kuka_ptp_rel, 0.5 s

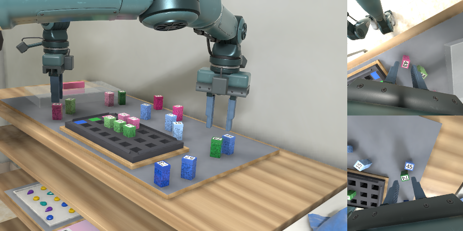R joints 96 14 -111 55 -74 77 -3, 596 -117 91, 0 0 -100, 67 -74 0, 34. L joints 101 71 -113 132 83 -78 37, 325 269 78, 0 0 -100, 42 91 0, 33. Torso joints 362. Base. Camera 83 -792 358, 48 83 -29, 87 -49 6

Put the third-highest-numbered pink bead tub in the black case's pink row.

R: PTP_REL {A1 0.03, A2 0.01, A3 -0.01, A4 0.05, A5 0.00, A6 0.00, A7 0.04}
L: PTP_REL {A1 -1.55, A2 0.08, A3 -0.77, A4 -0.40, A5 -1.85, A6 1.36, A7 -0.10}
